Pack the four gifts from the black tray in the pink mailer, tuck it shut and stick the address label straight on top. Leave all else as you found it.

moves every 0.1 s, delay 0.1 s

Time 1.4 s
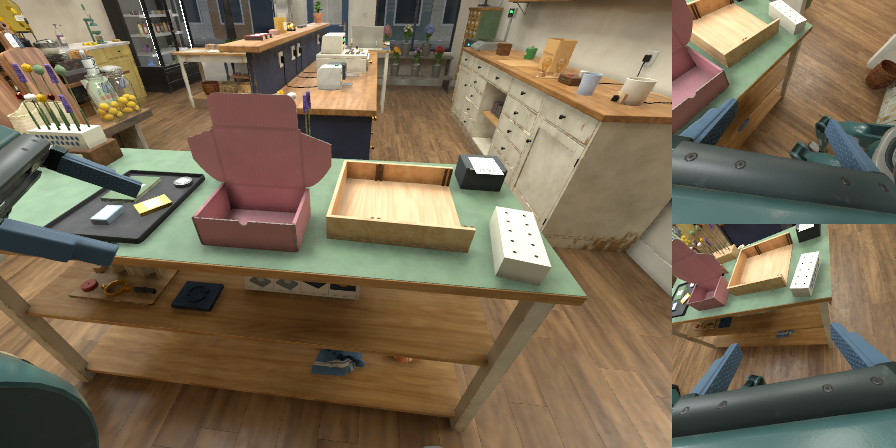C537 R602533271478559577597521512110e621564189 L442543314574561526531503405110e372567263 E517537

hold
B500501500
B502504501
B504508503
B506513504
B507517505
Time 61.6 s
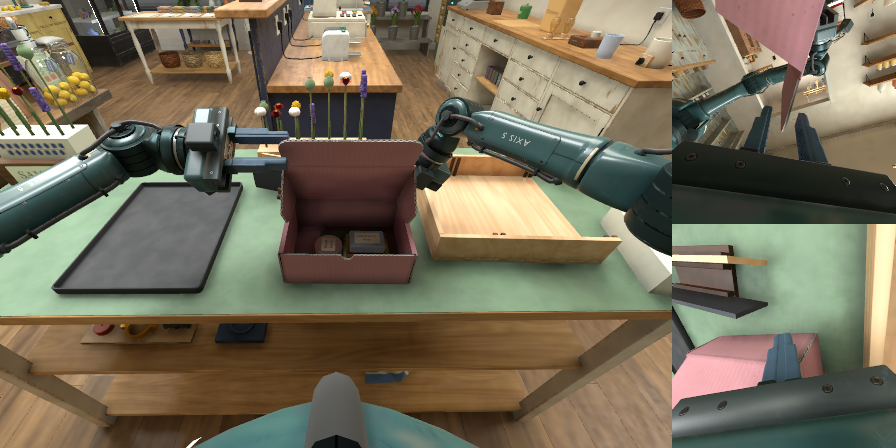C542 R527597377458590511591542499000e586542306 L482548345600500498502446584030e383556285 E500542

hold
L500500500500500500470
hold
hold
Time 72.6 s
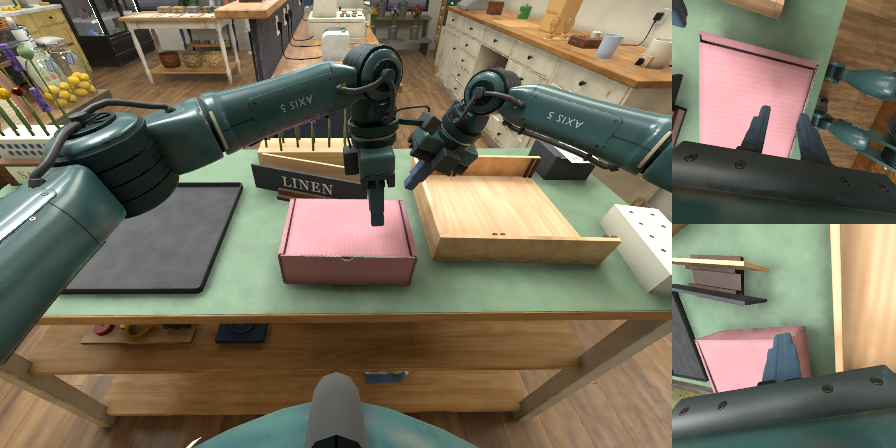C542 R536582374463590523593536506000e599535299 L514578344514598488494489401029e441534314 E500542

R523479483517498493500 L463490514503499482500
R523479483517498493500 L463489513503499482500
R523478483517498493500 L463490513502499482500
R522479483517498493500 L464490513502499483500
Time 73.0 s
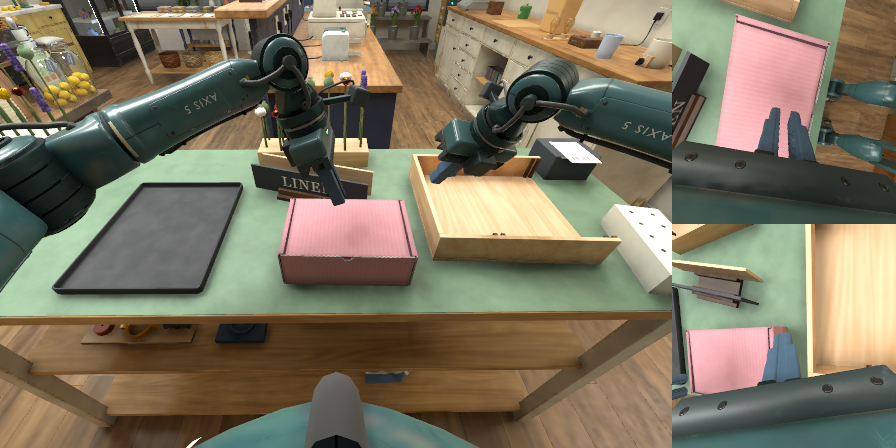C542 R546573367472585544596523516000e612531287 L498573350539592493494495400011e417540311 E500542

R522478483516498493500 L466490513502499484500
R522479483516499493500 L473491510502499488500
R521479484515499493500 L481494507502499491500
R516484488512499495500 L491497503
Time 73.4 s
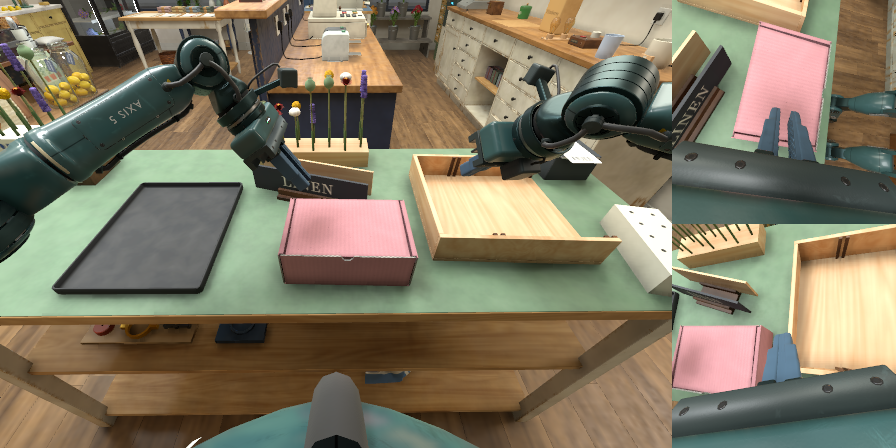C542 R555564359479575563597509522000e622530274 L485569355558581496495499400011e403545304 E500542

R511489492508499497500
R506495496504499498500
hold
hold
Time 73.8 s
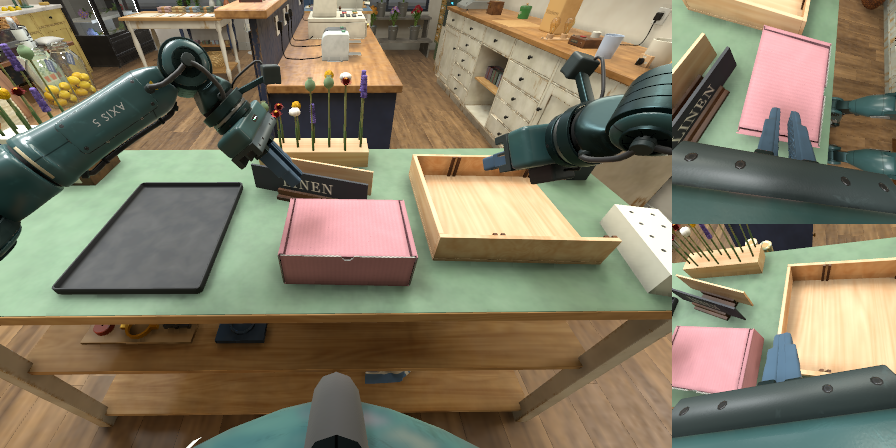C542 R560559355482567572597500524000e625531266 L482568356562579497495500400011e401546303 E500542

R500500500500500500500
R500500500
B500497500
B500491500
B499485500
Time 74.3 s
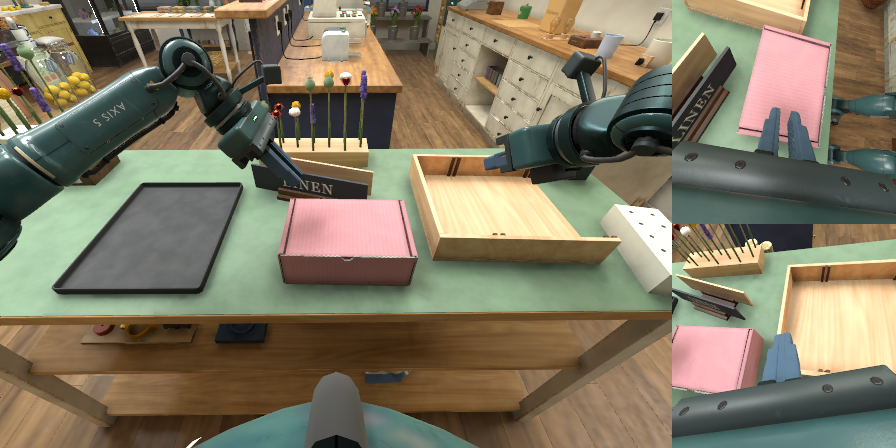C542 R560559355482567572597500525000e626531266 L482568356561579497495500400011e401546303 E500542

B499479500
B499474499
B499470499
B499467500
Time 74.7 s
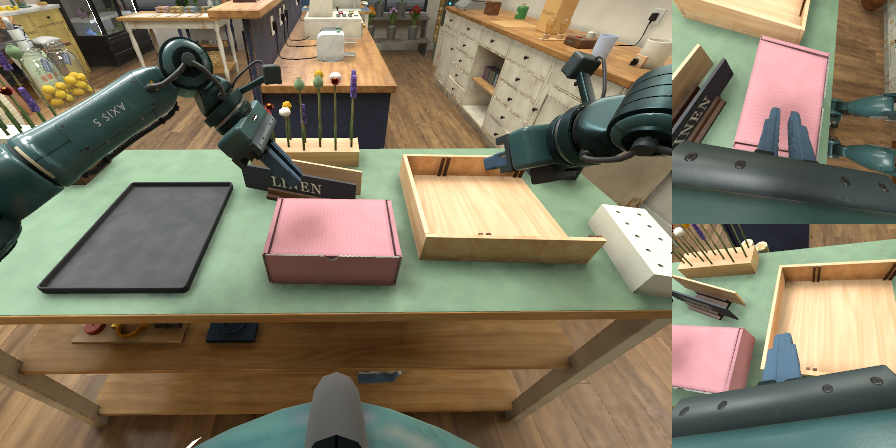C542 R560559355482567572597500525000e626531266 L482568356561579497495500400011e401546303 E500542

B499464500
B499463500
B498463499
B498465499
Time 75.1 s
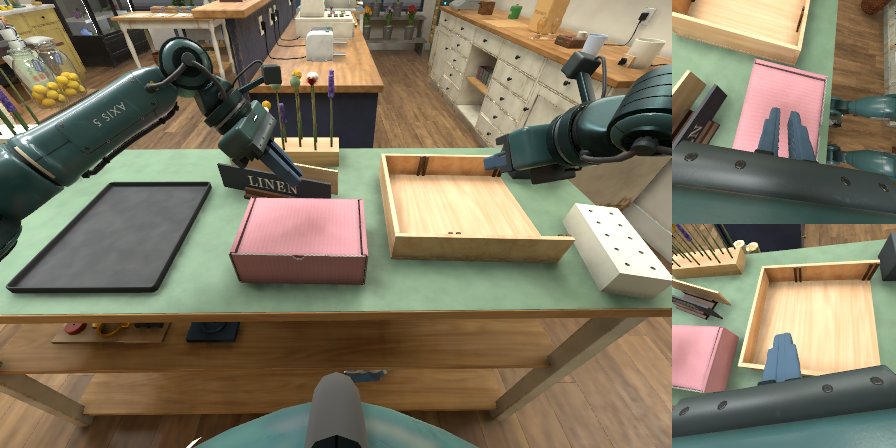C542 R560559355482567572597500525000e625531266 L482568356561579497495500400011e401546303 E500542

B499467500
B499470500
B499474500
B499480499
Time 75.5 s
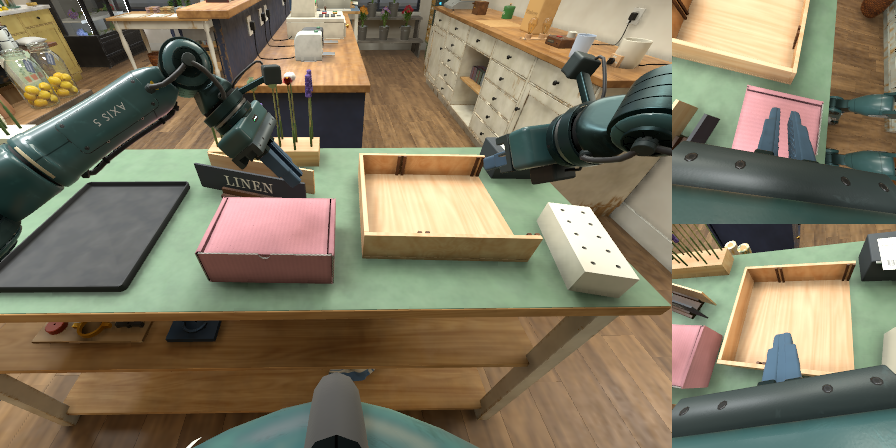C542 R560559355482567572597500525000e625531266 L482568356561579497495500400011e401546303 E500542

B500486500
B500492500
hold
hold
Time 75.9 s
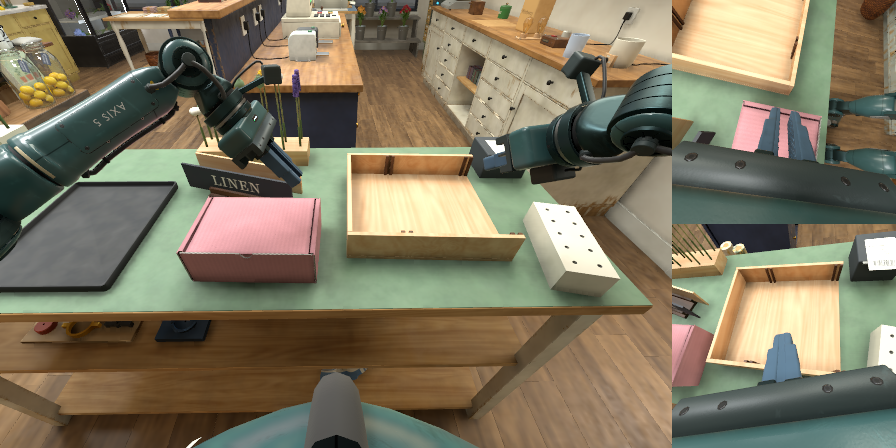C542 R560559355482567572597500525000e625531266 L482568356561579497495500400011e401546303 E500542

hold
hold
hold
hold
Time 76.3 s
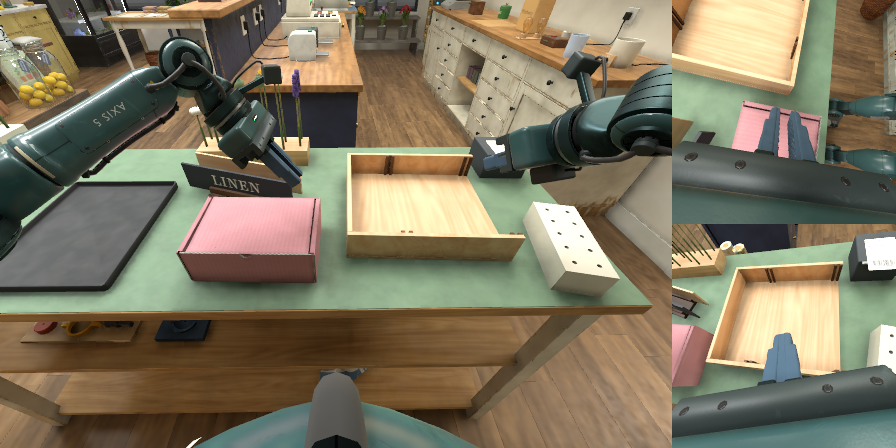C542 R560559355482567572597500525000e625531266 L482568356561579497495500400011e401546303 E500542

R498500500500499501500
R495501500499498502500
R492501500498496503500
R488501500497494505500
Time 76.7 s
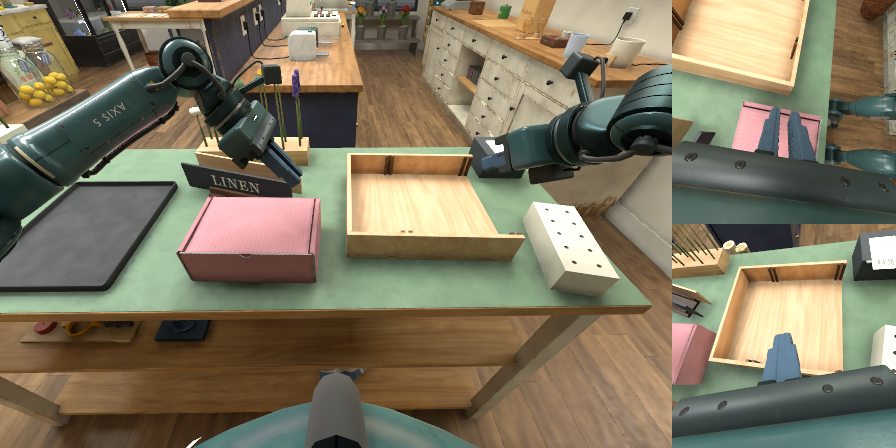C542 R559559355479567571596502526000e625531266 L482568356561579497495500400011e401546303 E500542

R484500500497492507500
R480498500497491509500
R478495501498490511500
R475492502499489513500e498509506
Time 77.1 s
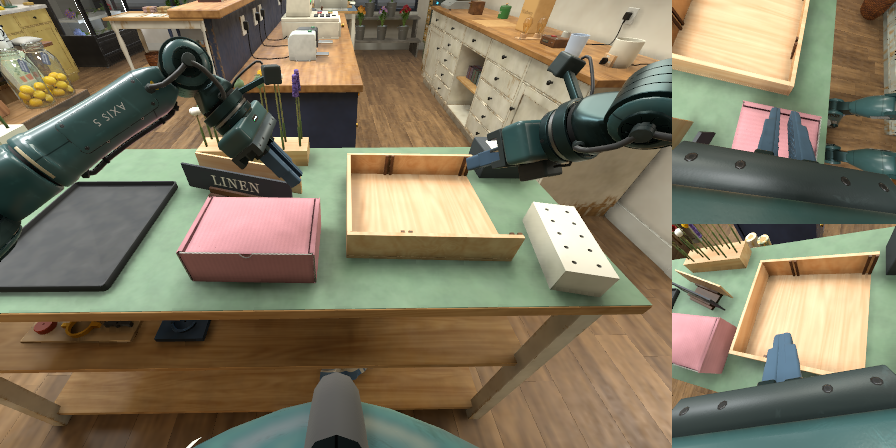C542 R551559356464567565592513537000e625532267 L482568356561579497495500400011e401546303 E500542

R474488503500489515500
R473483504500489518500
R475476507502490521500
R479471510504491523500
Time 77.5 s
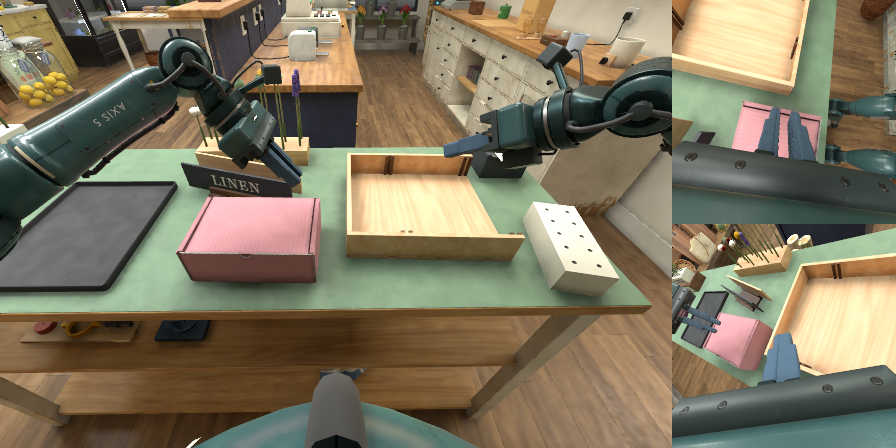C542 R541553357440556557579534551000e624535270 L482568356561579497495500400011e401546303 E500542

R484465514506494524500
R491461519506498526500
R499459524507501527500e495512508
R509458529508505528500e495514507
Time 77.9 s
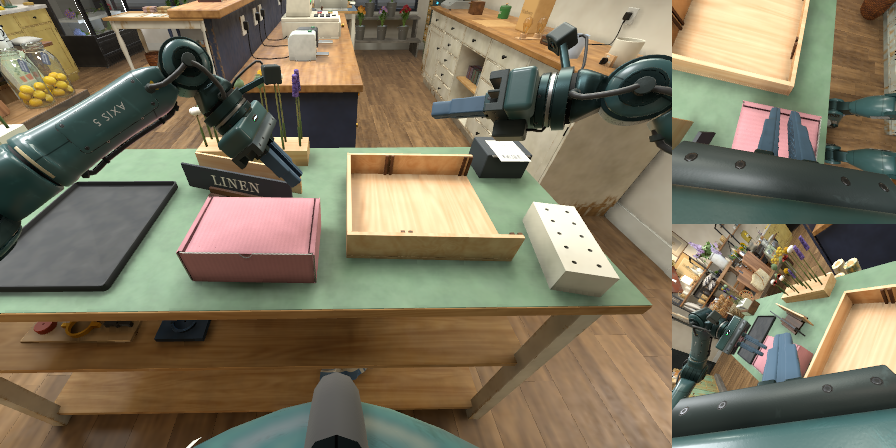C542 R535538364421526556560554559000e622539273 L482568356561579497495500400011e401546303 E500542

R521460533507510528500e496514505
R532465537505514527500e496515504
R543473541503517526500e495515505
R552483542501520525500e494515506
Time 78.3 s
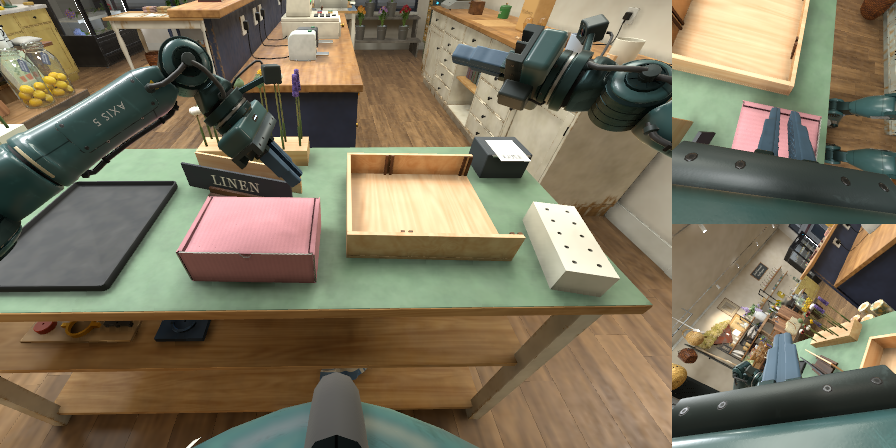C542 R545522378429490569545569557000e620544276 L482568356561579497495500400011e401546303 E500542

R560496542498523523500e495517503
R565508540494524520500
R566521536490524518500
R565532531487523517500e494519501
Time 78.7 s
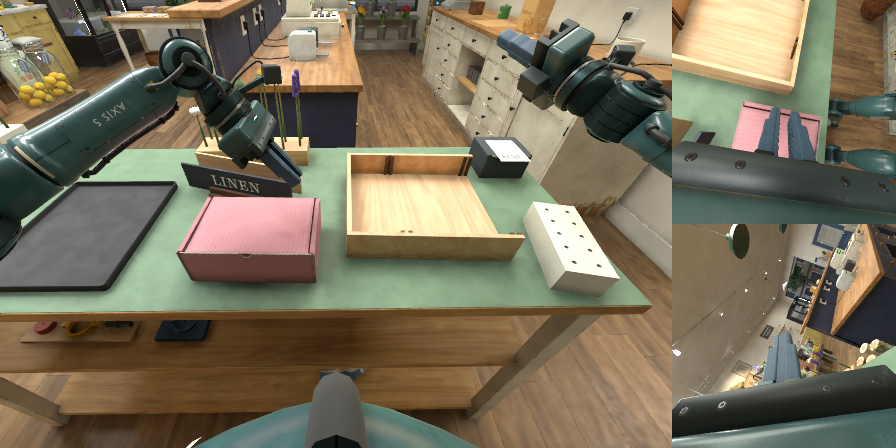C542 R571522396460476589537584539000e618551278 L482568356561579497495500400011e401546303 E500542

R562542525485521515500e494518501
R557551519482519513500e495516500
R550555513481516512500e495515499
R542557507481513511500e495515499
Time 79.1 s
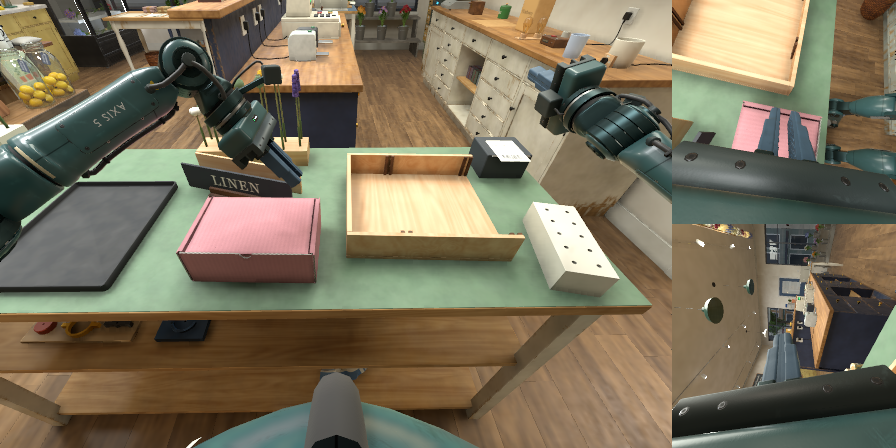C542 R596541405492493599525596508000e616558278 L482568356561579497495500400011e401546303 E500542

R535557502481511510500e495514499
R527555499482508510500e496512499
R520550496484506509500e496511499
R515545494485504508500e497509498
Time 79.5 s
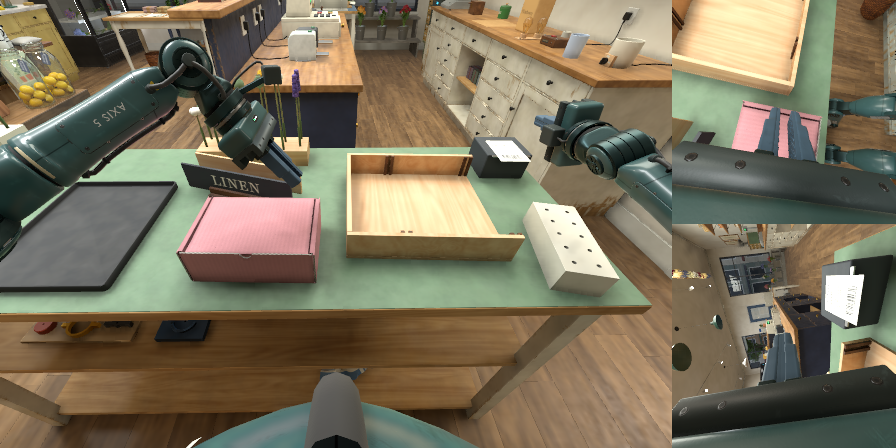C542 R609565405505520598510597480000e614563277 L482568356561579497495500400011e401546303 E500542

R510539493487502506500e497508498
R508532493490501505500e498507499
R505524494492501504500e498506499
R503516496494501503500
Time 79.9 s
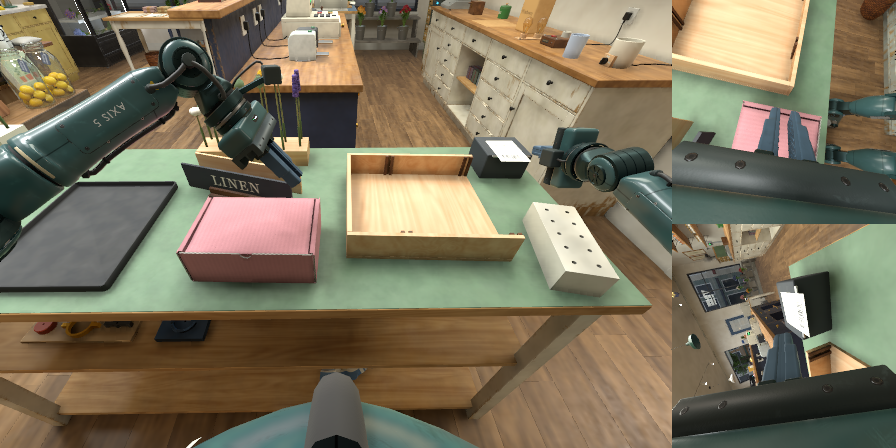C542 R614580402505536593500593463000e613567276 L482568356561579497495500400011e401546303 E500542

R501509498497500502500
R500504499499500501500
hold
hold
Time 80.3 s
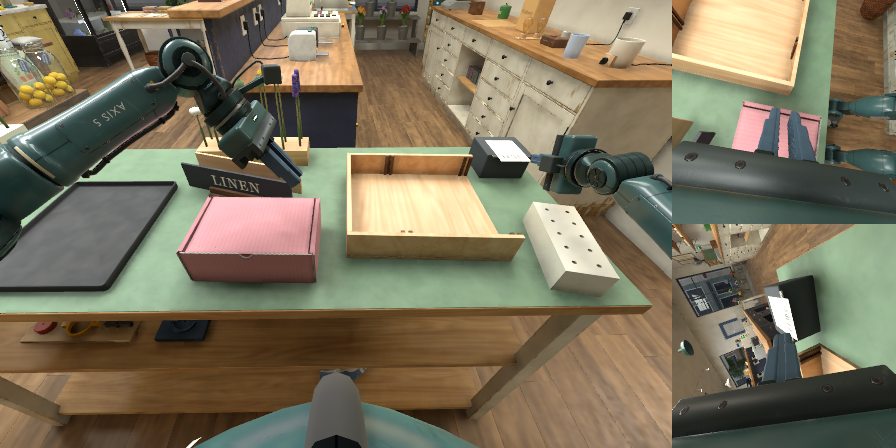C542 R614584401504540591498591460000e612568276 L482568356561579497495500400011e401546303 E500542

hold
R501505509500499500532
R501512519
R500517526500499500500
R500517528500499500500
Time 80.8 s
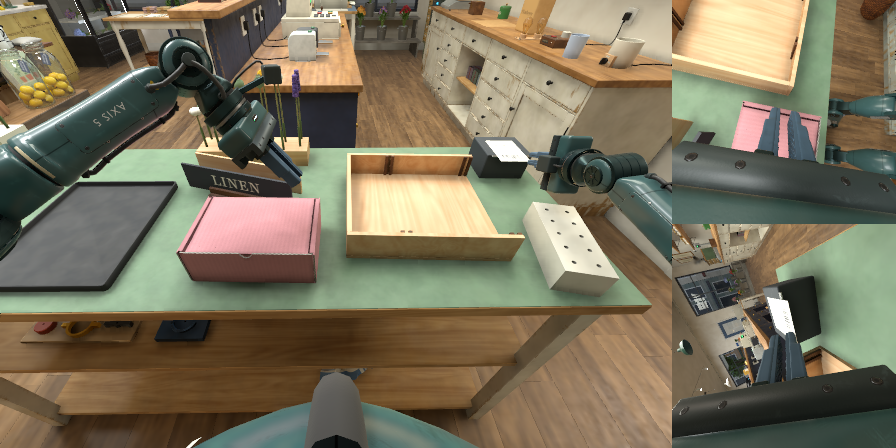C542 R614586405504541591498591459011e610568280 L482568356561579497495500400011e401546303 E500542

R500513524500499500500
R500509519
R501506515
R501504513
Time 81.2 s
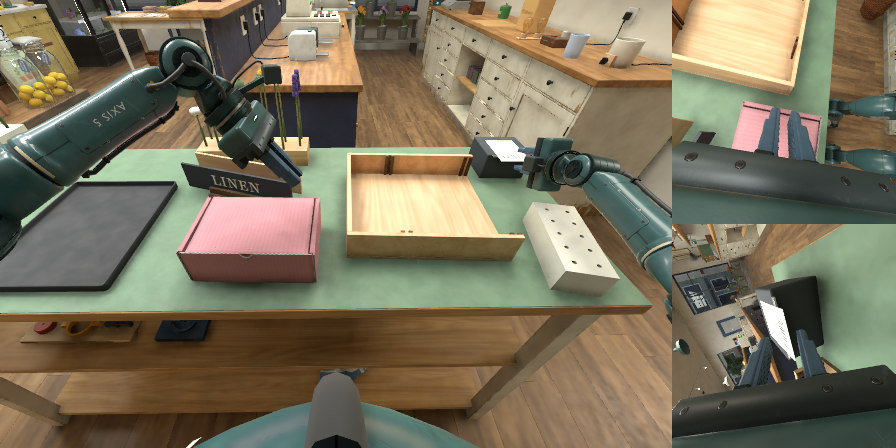C542 R614592415502541591499591459032e601566290 L482568356561579497495500400011e401546303 E500542

R501502508
hold
hold
hold
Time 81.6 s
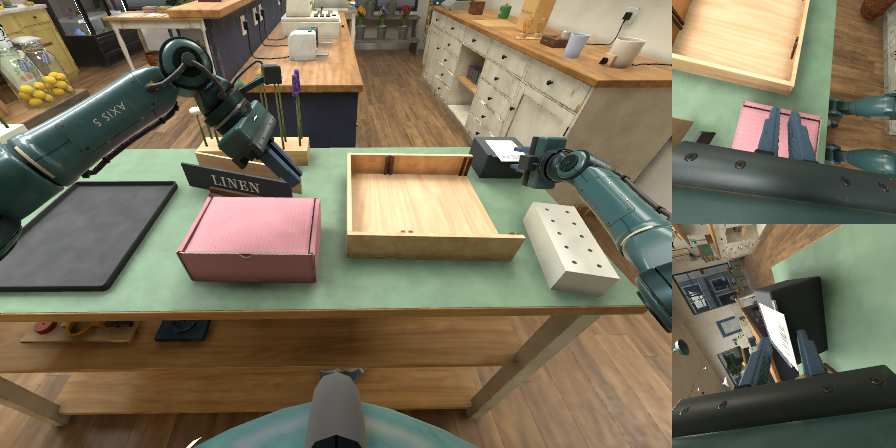C542 R614593418502541591499591459032e596564295 L482568356561579497495500400011e401546303 E500542

R500500500500500500468
hold
hold
hold
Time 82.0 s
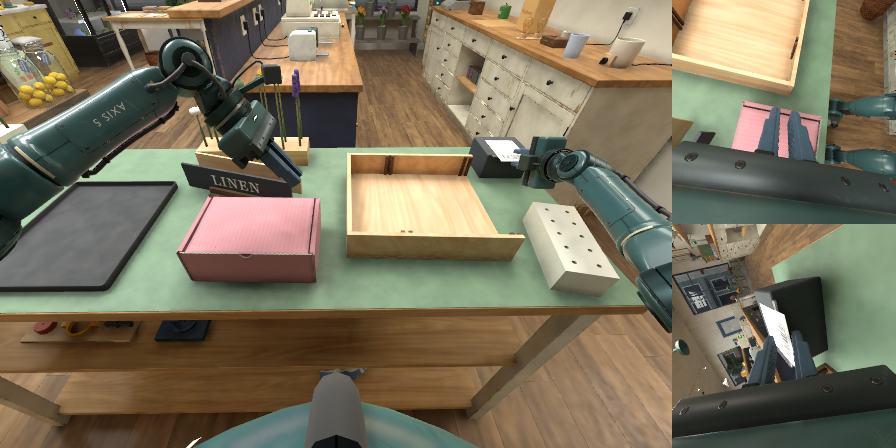C542 R614593418502541591499591459016e596564295 L482568356561579497495500400011e401546303 E500542

hold
hold
R500500498
R500490496
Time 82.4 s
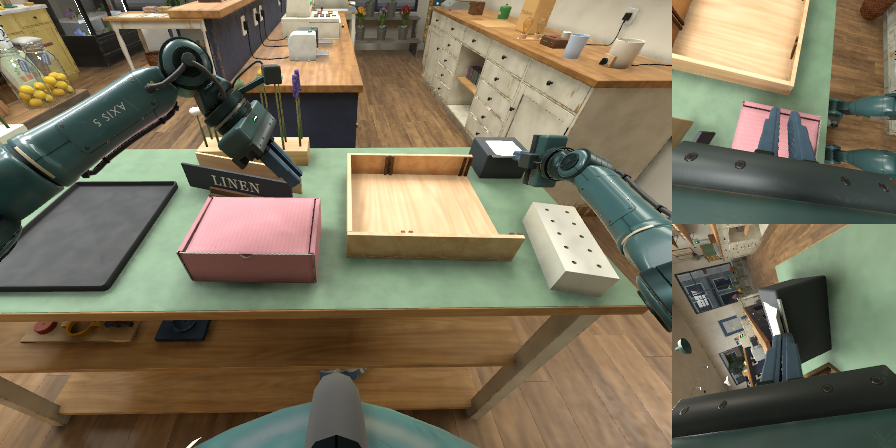C542 R614591419502539592499592461000e596563295 L482568356561579497495500400011e401546303 E500542

R500474494
R499458494
R499457495
R500465496
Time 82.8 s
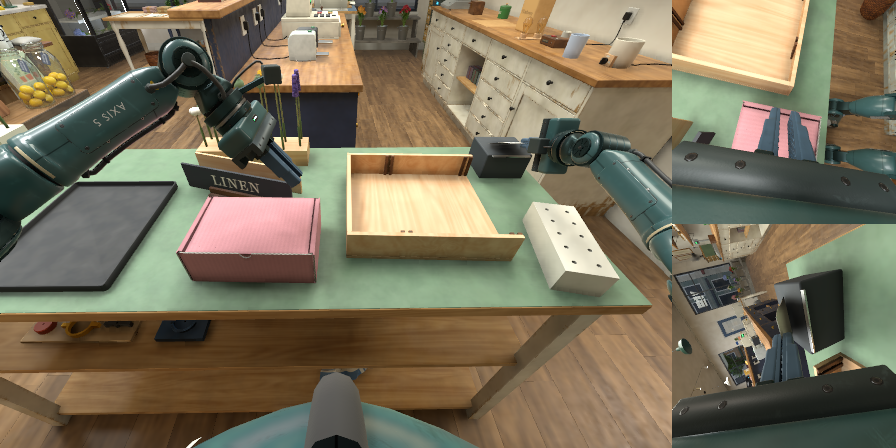C542 R614579416503540591499591460000e601561292 L482568356561579497495500400011e401546303 E500542

R500479498
R500490500
hold
hold
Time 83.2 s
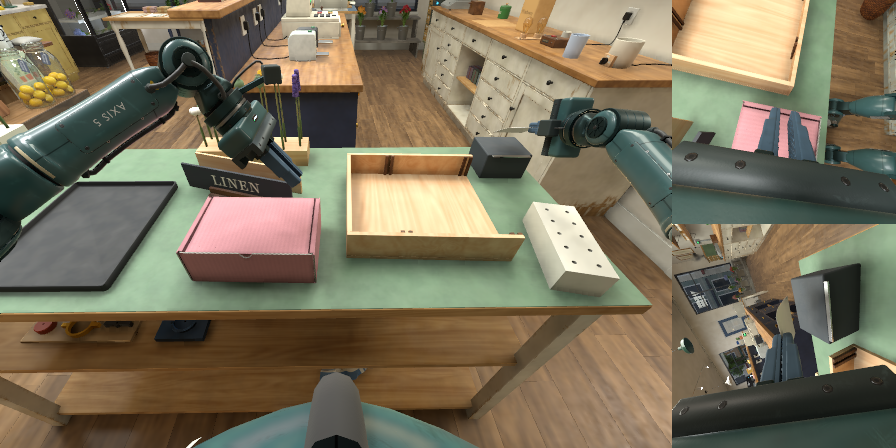C542 R614572416503541591499591459000e604558292 L482568356561579497495500400011e401546303 E500542

hold
B500502500
B500506500
B501512500
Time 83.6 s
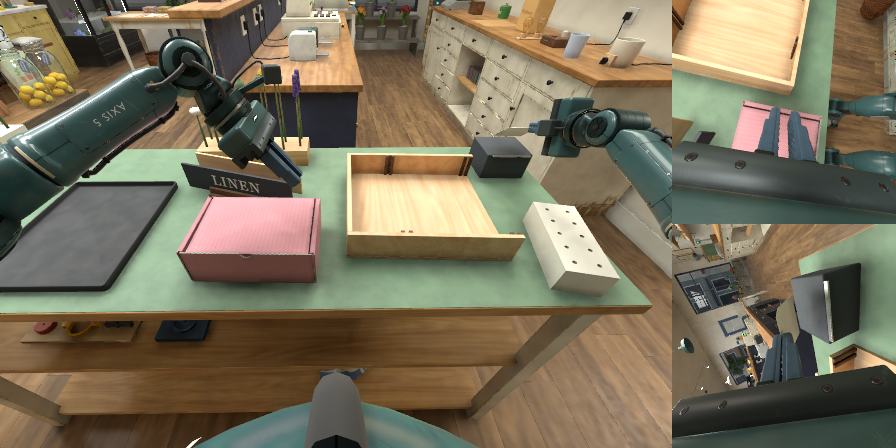C542 R614572416502541591499591459000e604558292 L482568356561579497495500400011e401546303 E500542

B501518500
B501523501
B501528501
B502532501
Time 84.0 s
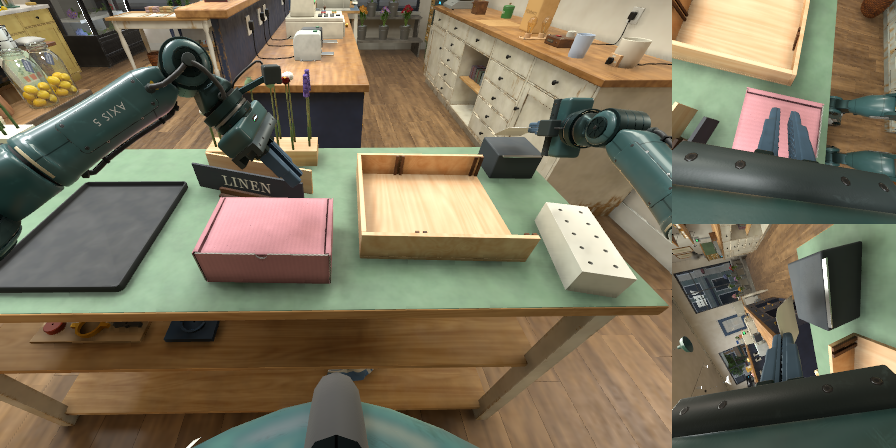C542 R614572416502541591499591459000e605558291 L482568356561579497495500400011e402546303 E500542

B502535500
B502536501
B502537501
B502536501
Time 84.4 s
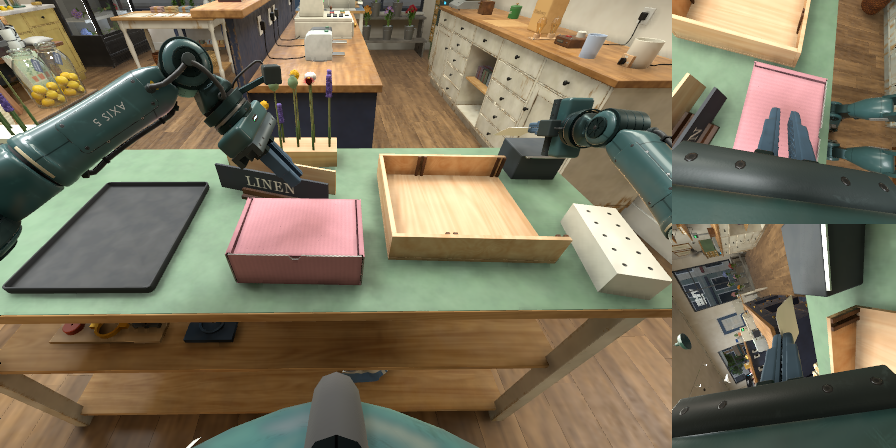C542 R614572416502541591499591459000e605558291 L482568356561579497495500400011e403546303 E500542

B501534500
B501531500
B501528501
B501523501
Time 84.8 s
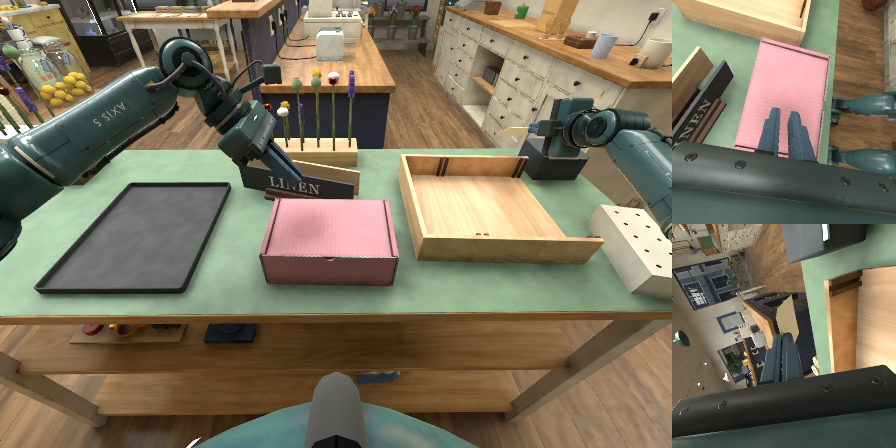C542 R614572416502541591499591459000e605558292 L482568356561579497495500400011e402546303 E500542

B501517500
B501511500
hold
hold
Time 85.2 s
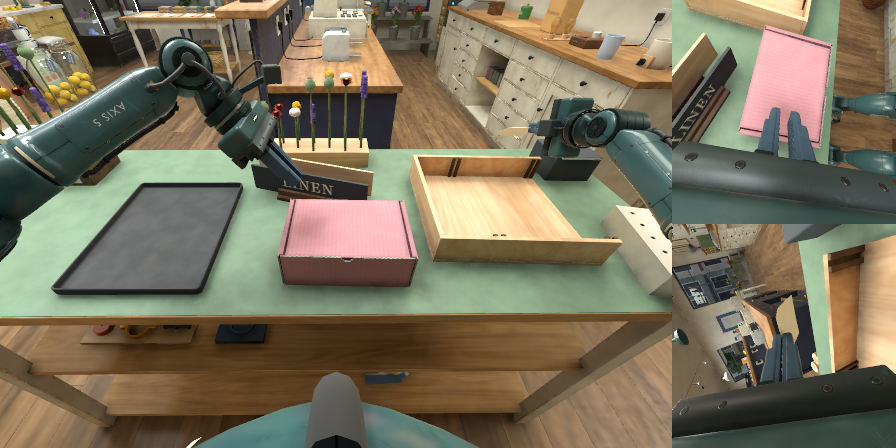C542 R614572416502541591499591459000e604558292 L482568356561579497495500400011e401546303 E500542

hold
hold
hold
R488500492501500500500
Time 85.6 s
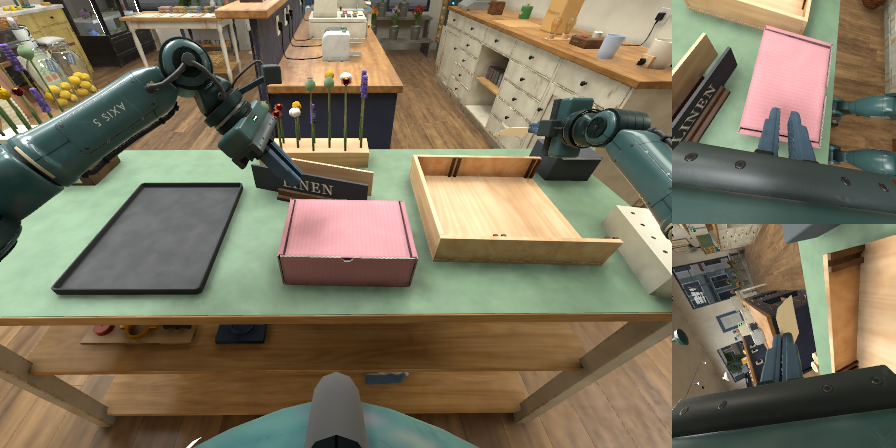C542 R614572416502541591499591459000e604558292 L482568356561579497495500400011e401546303 E500542

R475500482502500500500
R463501474502500500500
R456501470503500500500
R452501468503499500500
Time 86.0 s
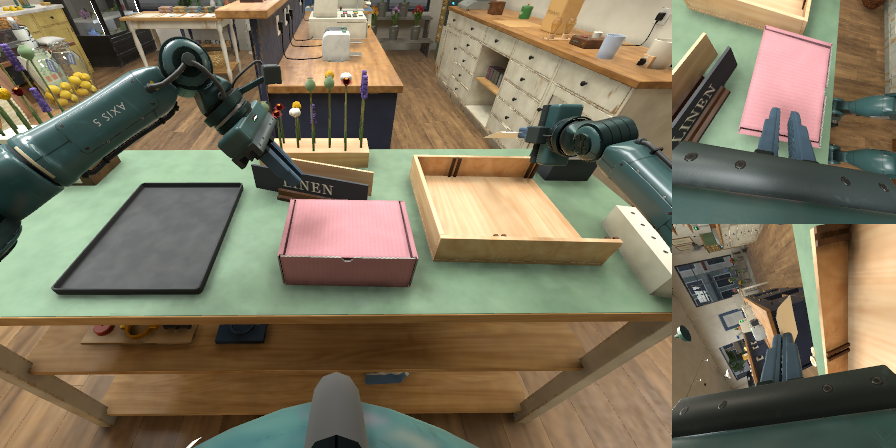C542 R603572408503538592499592462000e608563285 L482568356561579497495500400011e401546303 E500542

R452500467503499500500
R452500467504500500500
R451501467504500500500
R451500468503500500500
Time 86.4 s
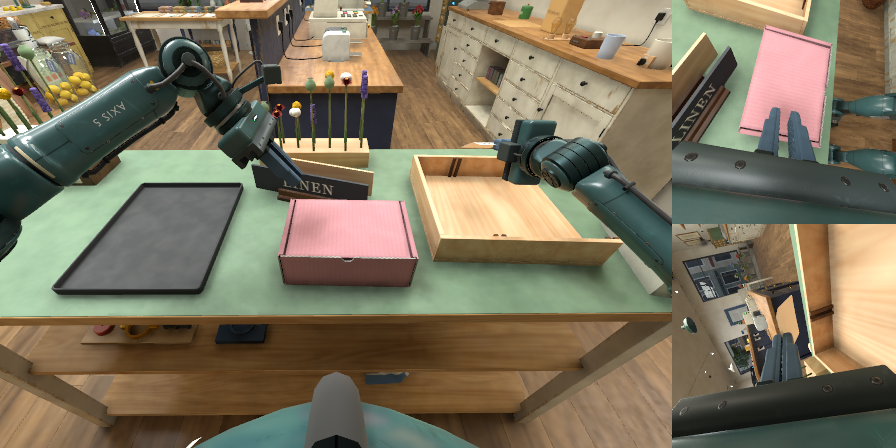C542 R583572394503533594499594467000e611570276 L482568356561579497495500400011e401546303 E500542

R451499469503500500500
R450500469504500501500
R450500469504499500500
R451500469503499500500
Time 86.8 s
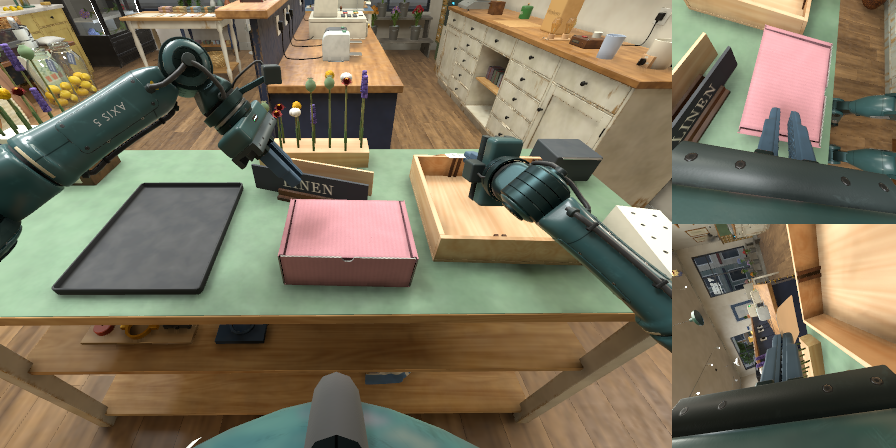C542 R562572381502528596499596472000e607579274 L482568356561579497495500400011e401546303 E500542

R451500470503500500500
R451502470503500500500
R451502470504500500500
R451503470504500500500
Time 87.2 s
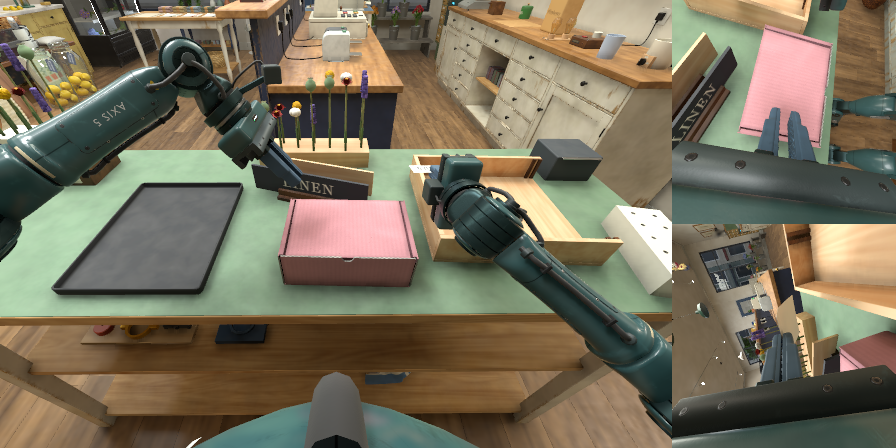C542 R542572368502524597500597476000e598587274 L482568356561579497495500400011e401546303 E500542

R451504470503500500500
R451505470503500500500
R452505470503500500500
R452506470503500500500
